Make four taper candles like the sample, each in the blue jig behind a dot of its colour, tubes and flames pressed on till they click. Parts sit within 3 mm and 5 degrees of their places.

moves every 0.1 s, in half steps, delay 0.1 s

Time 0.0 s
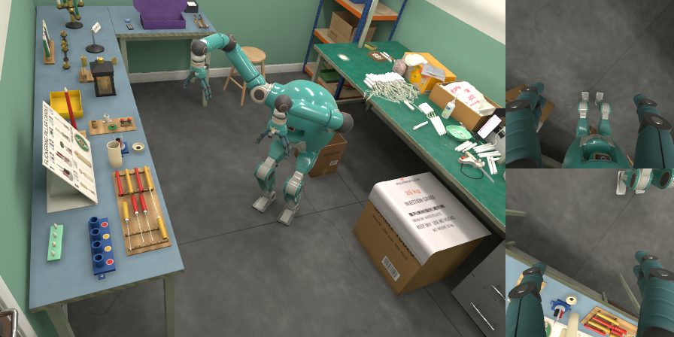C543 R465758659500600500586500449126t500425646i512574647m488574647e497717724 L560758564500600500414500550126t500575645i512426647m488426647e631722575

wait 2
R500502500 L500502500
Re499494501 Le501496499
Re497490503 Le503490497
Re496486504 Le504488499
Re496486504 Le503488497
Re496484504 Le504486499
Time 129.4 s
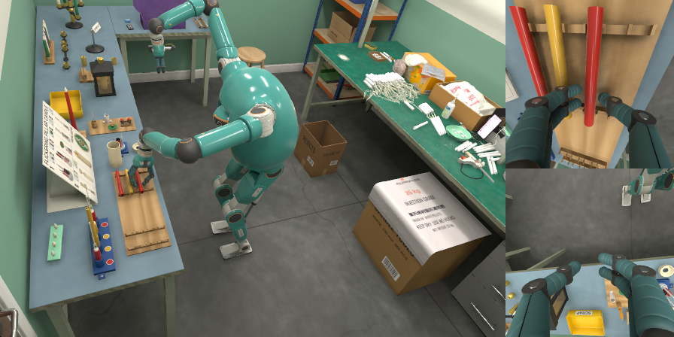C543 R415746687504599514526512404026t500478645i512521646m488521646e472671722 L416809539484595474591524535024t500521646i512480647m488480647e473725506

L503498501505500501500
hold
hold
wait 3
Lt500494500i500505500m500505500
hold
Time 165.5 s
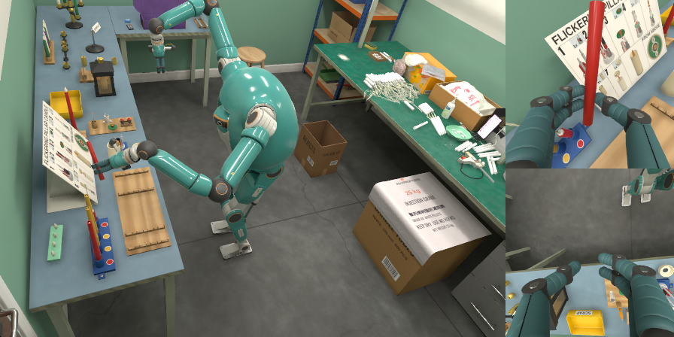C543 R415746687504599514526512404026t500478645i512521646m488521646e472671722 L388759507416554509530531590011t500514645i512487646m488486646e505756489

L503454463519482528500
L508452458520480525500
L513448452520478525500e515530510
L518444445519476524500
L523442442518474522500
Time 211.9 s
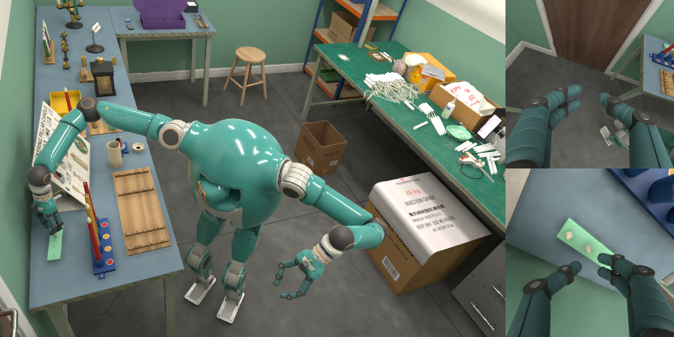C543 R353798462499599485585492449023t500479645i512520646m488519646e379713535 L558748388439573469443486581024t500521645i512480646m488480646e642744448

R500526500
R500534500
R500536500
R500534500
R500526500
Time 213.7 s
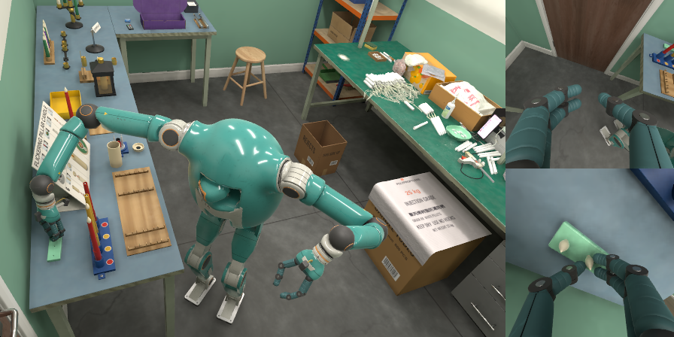C543 R353809462500599485585492449009t500486645i512512647m488513646e378719534 L558748388439573469443486581024t500521645i512480646m488480646e642744448

Rt500504500i500495500m500496500
Rt500499500i500500499m500496500
Ri500500499m500496500
Rm500496500
Rt500501500m500498500
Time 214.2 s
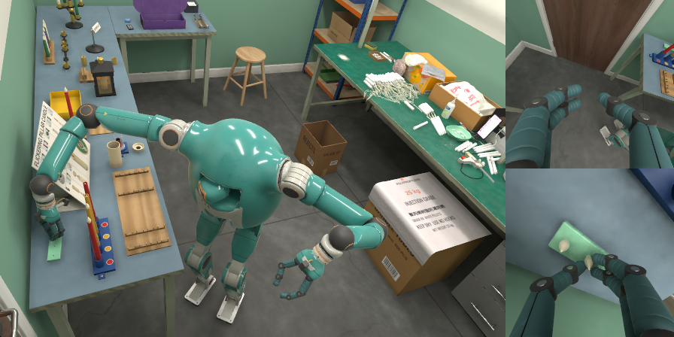C543 R353809462500599485585493449006t500486646i512511647m488508646e378719534 L558748388439573469443486581024t500521645i512480646m488480646e642744448

Rt500505498i500497499m500499499
Rt500508497i500494498m500497498
Rt500510496i500492497m500496497
Rt500507497i500491497m500496498
hold
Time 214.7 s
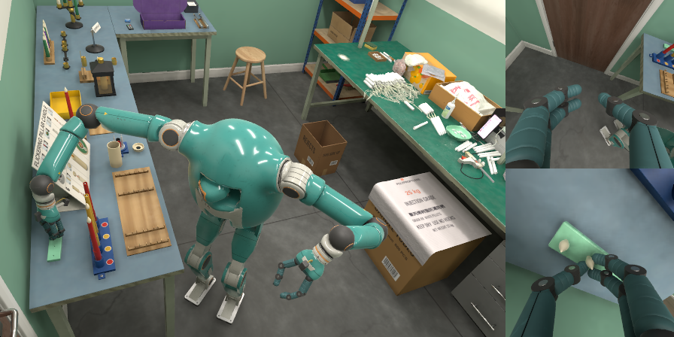C543 R353809462500599485585492449000t500490644i512511647m488503644e378719534 L558748388439573469443486581024t500521645i512480646m488480646e642744448

Ri500490496
hold
hold
R500490500
R500478500
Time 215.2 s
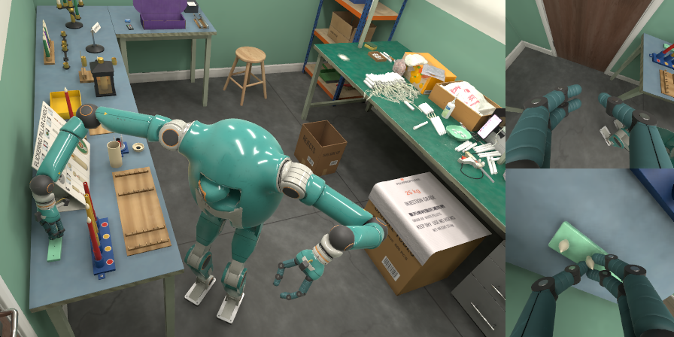C543 R353808462500599485585492449000t500490644i512511647m488502644e378719534 L558748388439573469443486581024t500521645i512480646m488480646e642744448

R500458500
R505440498
R517422494
R527410491500502500500
R534402489
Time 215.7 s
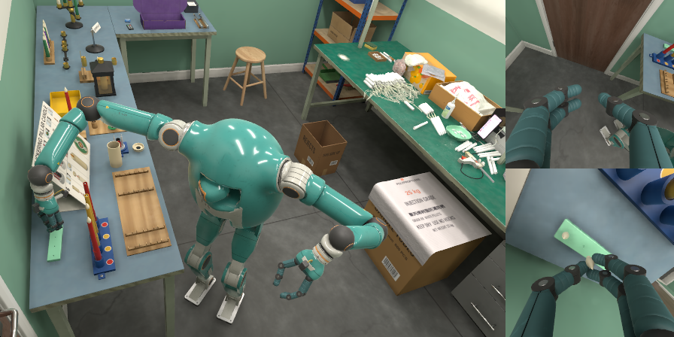C543 R355794461499599485585493448000t500490644i512511647m488502644e379712536 L558748388439573469443486581024t500521645i512480646m488480646e642744448

R538404489502502501500
R542402490
R545404493
R549408499500502500500
R554410503
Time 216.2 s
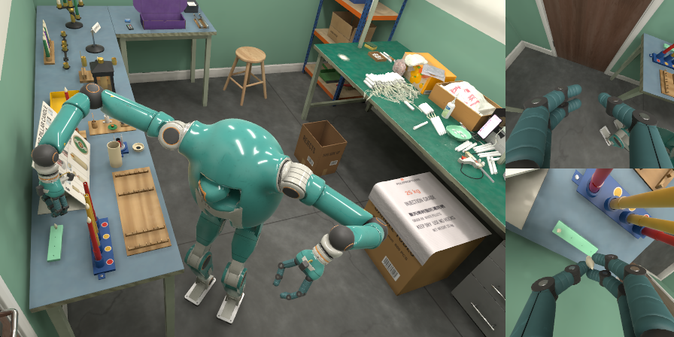C543 R366768458498599485585494447000t500490644i512511647m488502644e382701539 L558748388439573469443486581024t500521645i512480646m488480646e642744448

R559414509
R563416515
R565422520501502498500
R563428519t500505498i500489495
R556452516
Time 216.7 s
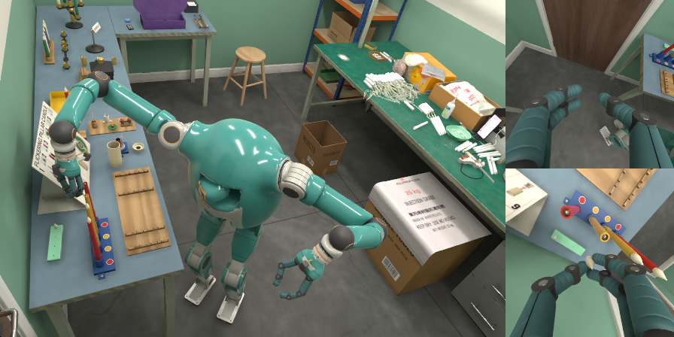C543 R383745461498599485584493446000t500490644i512511647m488502644e387691544 L558748388439573469443486581024t500521645i512480646m488480646e642744448

R542480513501502498500
R523504508
R508516503
R500514500
hold
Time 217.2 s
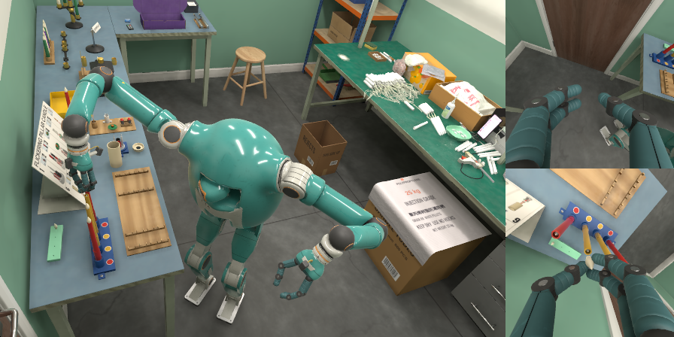C543 R391743464498599485583493445000t500490644i512511646m488502643e389687547 L558748389439573469443486581024t500521645i512480646m488480646e642744448

hold
R500502500
hold
R500500500
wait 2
R500504500497500497500
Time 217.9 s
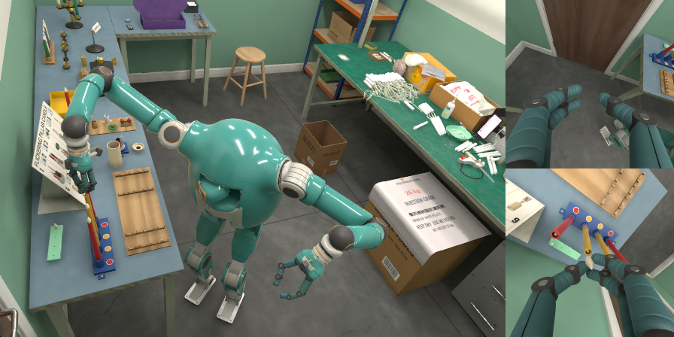C543 R390743464499599485583493445000t500490644i512511646m488502643e389687547 L558748388439573469443486581024t500521645i512480646m488480646e642744448

R500508500496500492500
R497514501495498490500
R497518501495498490500
R499518502496500492500
R500516500
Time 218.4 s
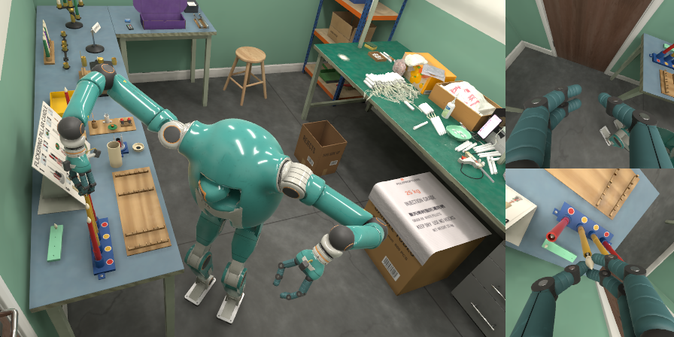C543 R390746464506598481582484446000t500490644i512511646m488502643e391685549 L558748389439573469443486581024t500521645i512480646m488480646e642744448

R500514500
R500514500
R500512500
R500508500
R500510500
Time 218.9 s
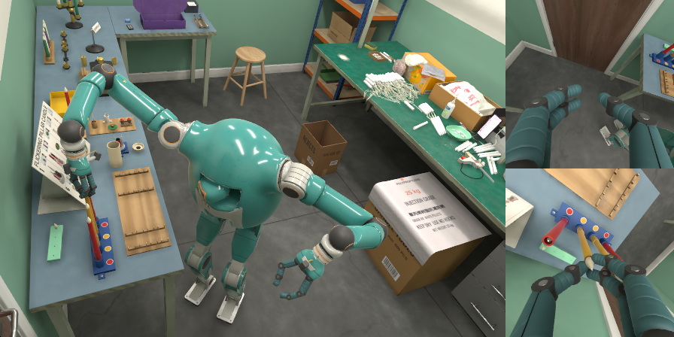C543 R390749464507598481582484446000t500490644i512510646m488502643e391685549 L558748389439573469443486581024t500521645i512480646m488480646e642744448

R500512500
hold
hold
R499504502t500504499
R499500502e497506501
R500500500
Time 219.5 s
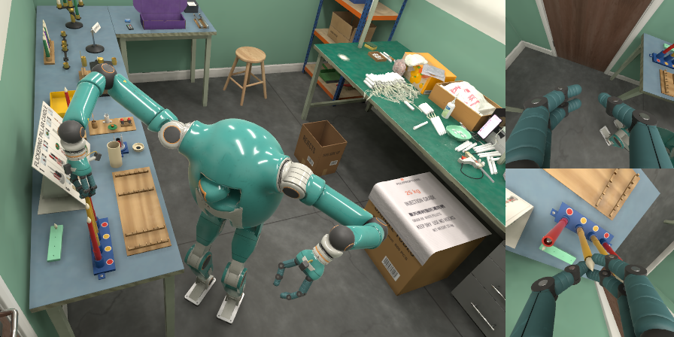C543 R390749464507598481582484446000t500490644i512511646m488502643e391685549 L558748389439573469443486581024t500521645i512480646m488480646e642744448

hold
R500500500
hold
Rt500504499i500492497
Rt500501500i500497499
Rt500499500i500501500m500501500
Rt500498500i500502500m500503500
Rt500496500i500503500m500504501
